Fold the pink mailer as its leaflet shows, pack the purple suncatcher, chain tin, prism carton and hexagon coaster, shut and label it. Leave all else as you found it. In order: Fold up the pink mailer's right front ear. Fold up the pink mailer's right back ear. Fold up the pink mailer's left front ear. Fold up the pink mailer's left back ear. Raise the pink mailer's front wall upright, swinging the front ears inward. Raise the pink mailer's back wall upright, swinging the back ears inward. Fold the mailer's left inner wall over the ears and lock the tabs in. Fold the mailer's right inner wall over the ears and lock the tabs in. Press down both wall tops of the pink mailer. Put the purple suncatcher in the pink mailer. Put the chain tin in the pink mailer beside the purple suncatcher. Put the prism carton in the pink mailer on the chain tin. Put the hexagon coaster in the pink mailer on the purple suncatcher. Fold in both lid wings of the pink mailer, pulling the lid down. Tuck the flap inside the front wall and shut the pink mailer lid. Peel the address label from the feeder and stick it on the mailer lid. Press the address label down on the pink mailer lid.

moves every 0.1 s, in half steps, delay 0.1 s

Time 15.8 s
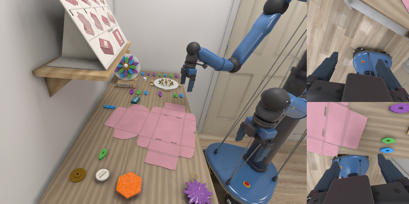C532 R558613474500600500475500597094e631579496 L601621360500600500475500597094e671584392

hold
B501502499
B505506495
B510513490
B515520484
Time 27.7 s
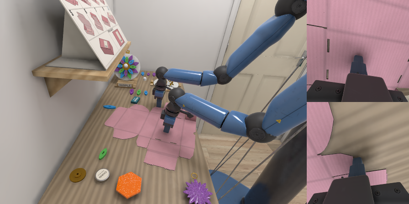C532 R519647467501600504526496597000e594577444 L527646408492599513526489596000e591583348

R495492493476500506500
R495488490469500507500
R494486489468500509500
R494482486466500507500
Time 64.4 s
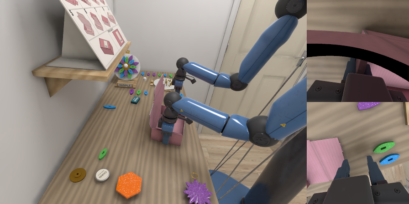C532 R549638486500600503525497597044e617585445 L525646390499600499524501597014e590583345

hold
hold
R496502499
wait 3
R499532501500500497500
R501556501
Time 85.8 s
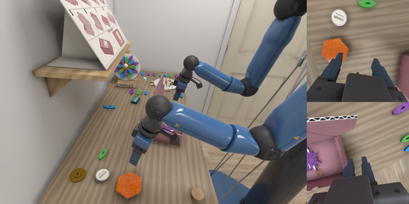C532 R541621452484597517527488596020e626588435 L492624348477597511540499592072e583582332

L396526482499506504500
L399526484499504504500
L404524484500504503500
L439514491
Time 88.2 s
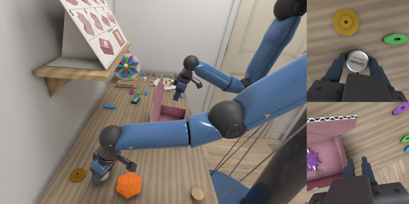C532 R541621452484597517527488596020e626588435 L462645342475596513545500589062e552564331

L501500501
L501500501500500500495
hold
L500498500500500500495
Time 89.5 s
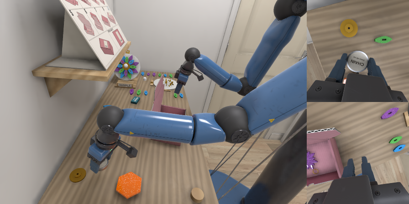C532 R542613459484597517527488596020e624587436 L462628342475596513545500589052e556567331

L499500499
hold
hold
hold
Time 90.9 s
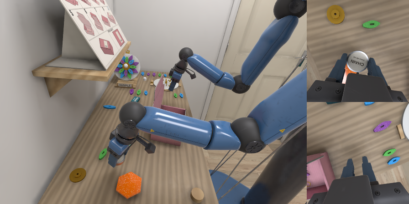C532 R534617476479597515527491596030e618586439 L479627348475596514551500586052e570577332

R434522583498500511540 L601496540501512499500
R418524561499500513532 L599496543500512497500
R404526538499500513522 L595496550500512497500
R397524507499500513500 L590496559501512499500
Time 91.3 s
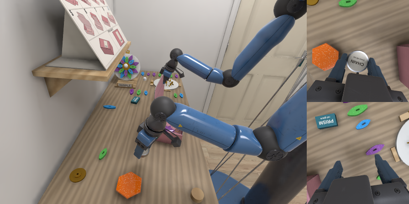C532 R515623492470594513527495596088e604581449 L503625359477596516559500581052e593585333

R396522482499498513500 L584496568500514500500
R396520463499498513500 L576494577500514500500
R397520453498500511500 L568494583501514499500
R401520449498500511500 L556494590501512499500
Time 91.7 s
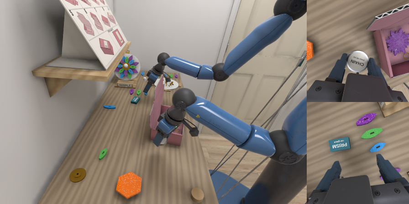C532 R496628488463592512527498596088e594576451 L518624372478596518566501575052e602587333

R407518451499498510500 L545494597501512499500
R442510469 L535494601501512499500
R479502487 L527496605501512499500
R498498496499500501500 L521494605501512501500
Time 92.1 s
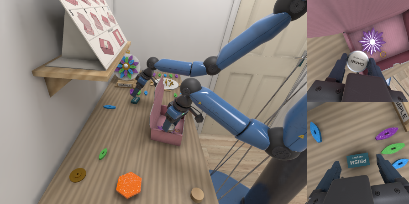C532 R480631480458590512526500596088e581568450 L527623393481596520572500569052e602587336

L520492607501512501500
L518494605501512499500
L515498603501512499500
L512514589500510500500
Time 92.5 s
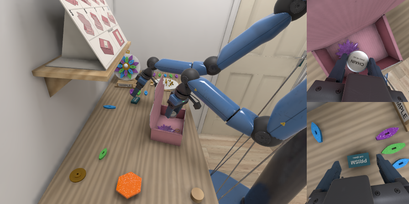C532 R480631480458590511526500596088e581568450 L532622419483596522579500562052e595583349

L511532569500508500500
L506552538
L502564513
L501566499
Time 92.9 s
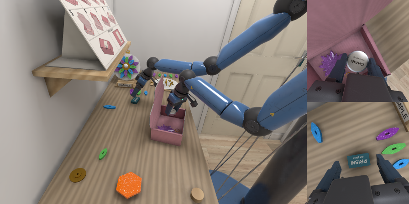C532 R480631480458590511526500596088e581568450 L533631429484596522581500559052e593581354

L500560497
R500500500 L500546497
L500532500501500501510
L500518500
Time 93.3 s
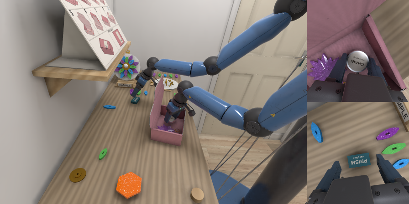C532 R480631480458590511526500596088e581568450 L533644429483596523581500559052e593582354

hold
hold
hold
hold
L500496500
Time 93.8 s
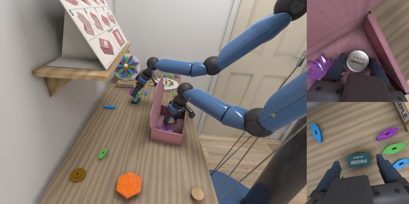C532 R480631480458590511526500596088e581568450 L533645429483596523581500559062e593582354

L500478500
L501456499
L501436499
L500422500
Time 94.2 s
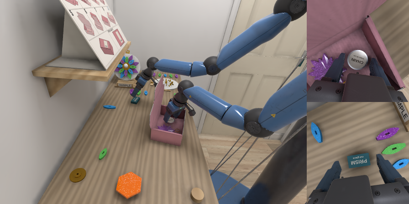C532 R480631480458590511526500596088e581568450 L533640429483596523581500559062e594582353

L500416500
L500422500
L500452500
hold
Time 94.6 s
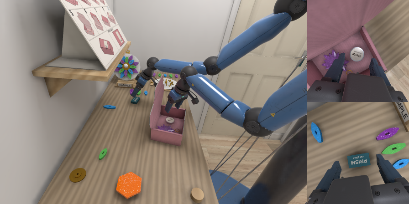C532 R480631480458590511526500596088e581568450 L533621429483596523581500559062e592581355

hold
hold
hold
hold
R501522499500502500500
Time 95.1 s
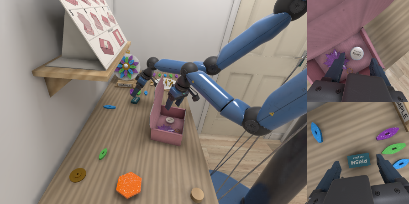C532 R480631480458590511526500596088e581568450 L533621429483596523581500559062e592581355

R501546499
R501550499
R500542500500500500497
R500536500
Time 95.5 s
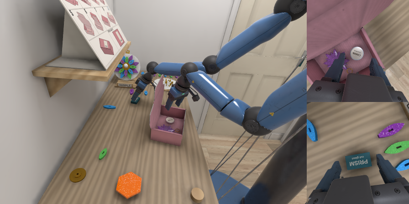C532 R480639480458590512527500596088e579567451 L533621429483596523581500559062e592581355

R500528500
R500514500
hold
R500498500501500501497
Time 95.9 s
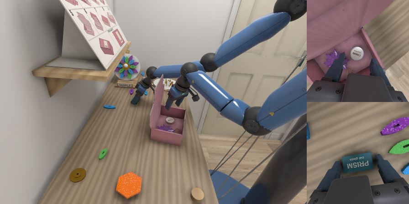C532 R480645480458590511527500596085e577564451 L533621429483596523581500559062e592581355

hold
R501500499500500500497
hold
R500498500500500500497
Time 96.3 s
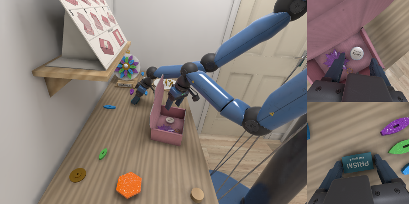C532 R480645480458590512527500596079e577565451 L533621429483596523581500559062e592581355

R500498500
R500500500500500500497
hold
R500498500500500500497
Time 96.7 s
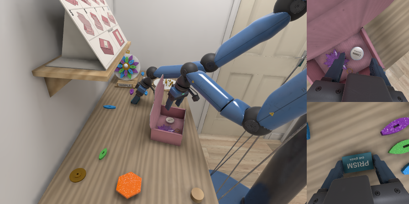C532 R480645480458590512527500596073e577565451 L533621429483596523581500559062e592581355

hold
R500500500500500500497
hold
hold
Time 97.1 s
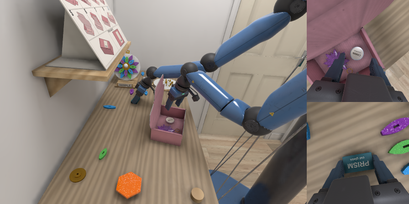C532 R480645480458590512527500596069e577564451 L533621429483596523581500559062e592581355

R500496500
R501472499
R500444500
R500422500
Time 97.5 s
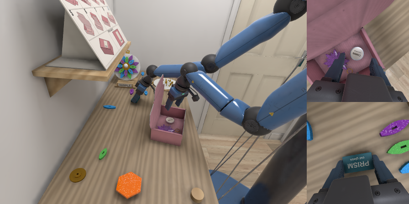C532 R480641480458590512527500596069e578566451 L533621429483596523581500559062e592581355

R500416500
R501446499
hold
R500500500
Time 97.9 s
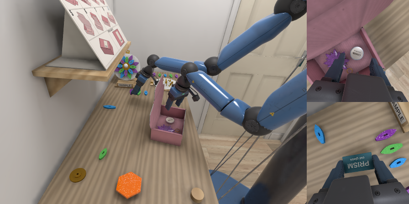C532 R480627479458590512527500596069e581568450 L533620429483596523581500559062e592581355

hold
R501494501
R508464500
R517432496
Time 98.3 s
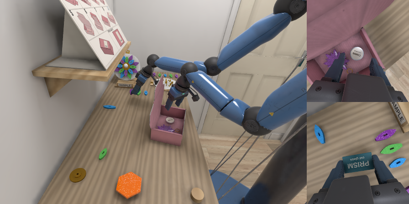C532 R480626480458590512527500596069e581569450 L533621429483596523581500559062e592581355

R520418496
R522418496
R532426494
R541438491
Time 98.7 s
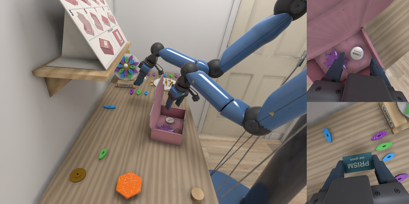C532 R485609479457590512527500596069e585571449 L533621429483596523581500559062e592581355

R529464494
hold
hold
hold
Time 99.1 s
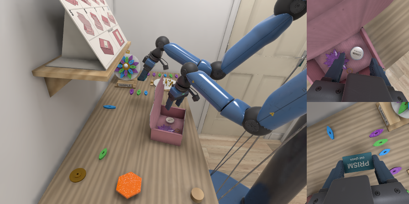C532 R490602478458590512527500596069e588573448 L533620429483596523581500559062e592581355

hold
hold
B498503497
B489509490
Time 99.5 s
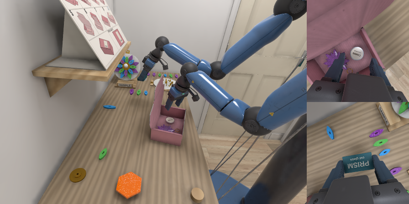C532 R490602478458590512527500596069e588573448 L533621429483596523581500559062e592581355

B478517480
B467524472
B461529466
B459530464
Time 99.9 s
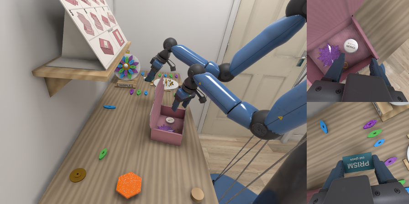C532 R505603479459590514534500594069e598573443 L545621427485596524585500553062e598581350

B462528466
B469524472
B479517480
B490508490
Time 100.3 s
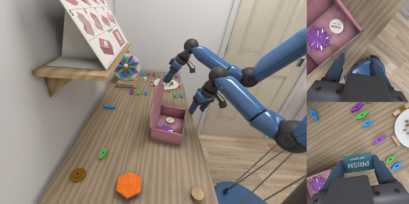C532 R530601475460590519542500591069e619573432 L565620420487596526589500545062e609581339

hold
hold
hold
hold
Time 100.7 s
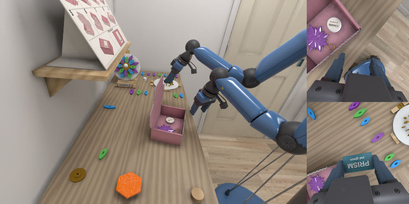C532 R530603476460590519543500590069e622573430 L565621420487596525590500544062e611581337

hold
hold
hold
hold
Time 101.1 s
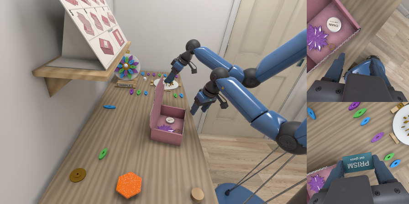C532 R531602475460590519543500590069e622573430 L565620420487596526590500544062e611581337

hold
R517514467500526500500 L510500456
R535528432500550500500 L521498408
R541532416500558500500 L526498387
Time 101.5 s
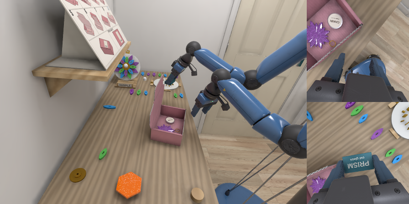C532 R533605471463590524555500584069e624575427 L566621414488596525590500544062e612582334

R536528414500560500500 L526498387
R525532418500560500500 L527500392
R511536421500560500500 L523502402
R496536421500560500500 L512502441
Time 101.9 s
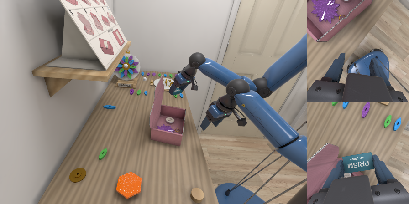C532 R540613450479590539588500547069e628579414 L573620387487596526590500544062e625588310

R484534419500560500500
R479536419499558499500
R477542423497554500500
R483554447499536501500
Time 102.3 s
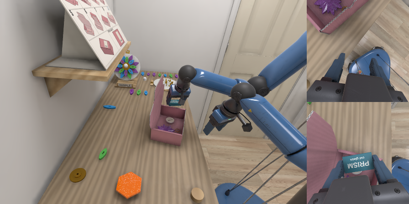C532 R536620435496590544600499510069e620575409 L573621385487596526590500544062e626588309

R493568472500520500500
R499570489
R500562497
R501550501
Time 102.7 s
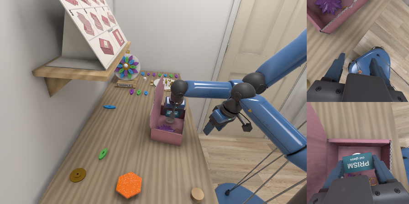C532 R535634429503590544600499496069e612570406 L573621385487596525590500544062e626588309

R500534500499500501509
R500516500
R500504500
hold
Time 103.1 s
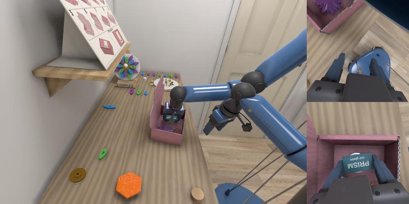C532 R535641429502590544600500496076e611569406 L573621385487596525590500544062e626588309

R500498500
R500482500
R500464500
R500446500
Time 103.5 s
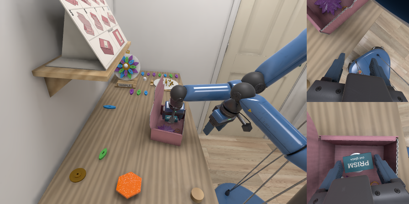C532 R535638429502590544600500496078e611569406 L573621385487596525590500544062e626588309

R500434500
R500428500
R501432501
R500458500
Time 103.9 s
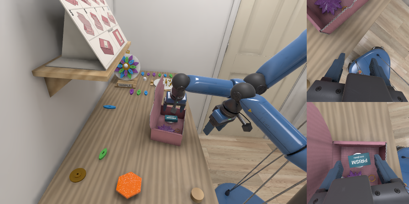C532 R534624429502590544600500496078e613571406 L573621385487596525590500544062e626588309

R500486500
hold
hold
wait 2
L501500499
